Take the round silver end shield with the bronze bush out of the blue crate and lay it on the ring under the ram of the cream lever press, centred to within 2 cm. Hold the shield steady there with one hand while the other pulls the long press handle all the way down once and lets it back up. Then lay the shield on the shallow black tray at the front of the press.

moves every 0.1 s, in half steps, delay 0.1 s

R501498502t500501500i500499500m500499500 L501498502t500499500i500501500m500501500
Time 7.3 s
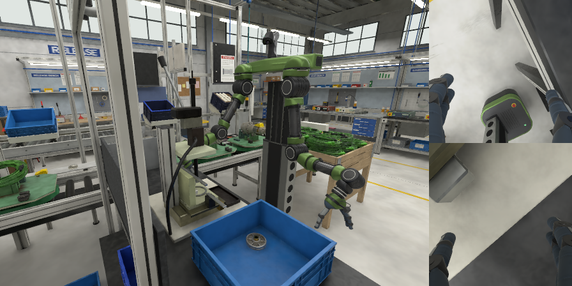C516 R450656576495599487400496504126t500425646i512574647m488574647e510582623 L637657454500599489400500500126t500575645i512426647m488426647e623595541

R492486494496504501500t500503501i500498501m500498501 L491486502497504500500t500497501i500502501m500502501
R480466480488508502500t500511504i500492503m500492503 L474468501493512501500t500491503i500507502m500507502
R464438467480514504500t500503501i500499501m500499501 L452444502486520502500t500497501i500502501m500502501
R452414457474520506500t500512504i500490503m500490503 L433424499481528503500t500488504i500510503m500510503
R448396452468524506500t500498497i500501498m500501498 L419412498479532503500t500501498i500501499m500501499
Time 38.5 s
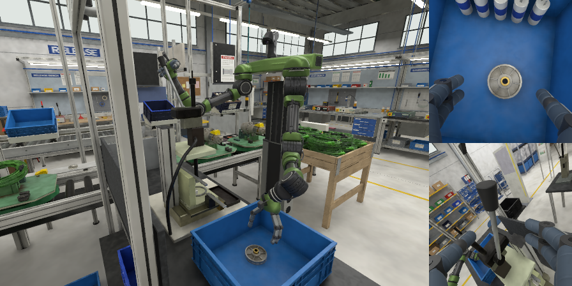C516 R438477547496529404409539515070t500456645i512543647m488543647e472538619 L547640425471592475438502579103t500561646i512440646m488440646e602583508

L469570500t500499500
L472578501t500500499m500501500
L480582504t500496501i500504501m500504501
L488578502t500498500i500502500m500502500
L495572504t500495501i500504501m500504501
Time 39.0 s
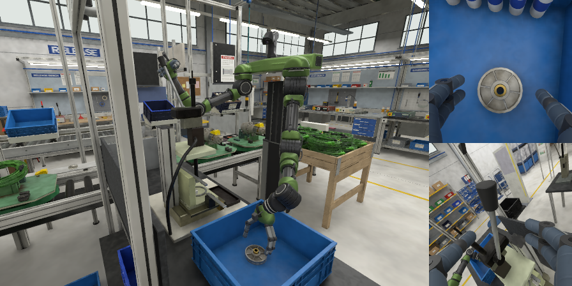C516 R438477547496529404409539515070t500456645i512543647m488543647e472538619 L542656425471592475438502579098t500558646i512443647m488443647e599579503

L500558503t500501500i500499500m500501500
L503538503t500501500i500499500m500499500
L503518503i500499500m500499500
hold
Lt500497500i500503500m500504500
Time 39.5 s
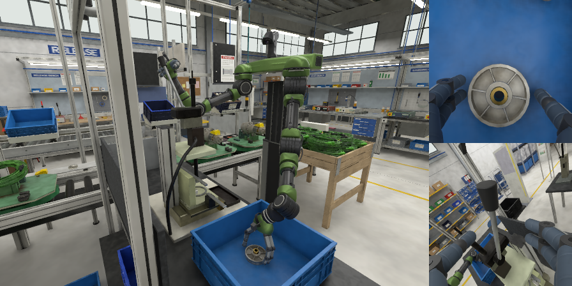C516 R438477547496529404409539515070t500456645i512543647m488543647e472538619 L542664425471592475438502579098t500558646i512443647m488443647e597575499

Lt500489500i500511500m500511500
Li500511500m500511500
Lt500489500i500511500m500504500
Lt500498500i500501500m500503500
Lt500488500i500507500m500511500
Lt500478498i500514499m500519499
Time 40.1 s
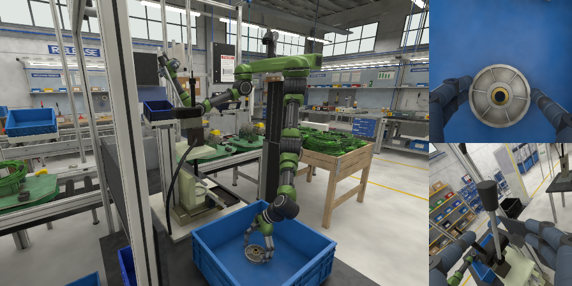C516 R438477547496529404409539515070t500456645i512543647m488543647e472538619 L542664425471592475438502579083t500551646i512452647m488449647e597575499

Lt500475497i500517499m500521499
Lt500473496i500518498m500525498
L503500503t500473496i500515499m500528497
hold
hold
L503500503500500500500
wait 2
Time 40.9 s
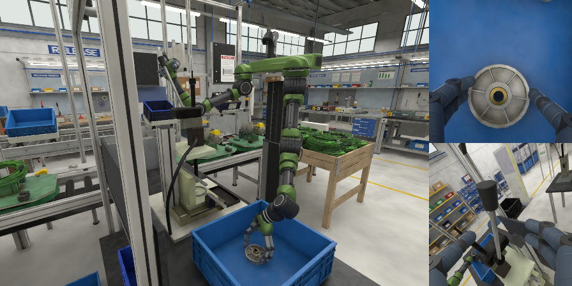C516 R438477548496529404409539515070t500456645i512543647m488543647e472538619 L542664425471592474438502579078t500548645i512457646m488449647e597575499

hold
R506472492498500501500 L503482503
R510448484498502501500 L504460502501498502500
R510428478499506498500 L505430503500498503500
R510430478499510496500 L508406503
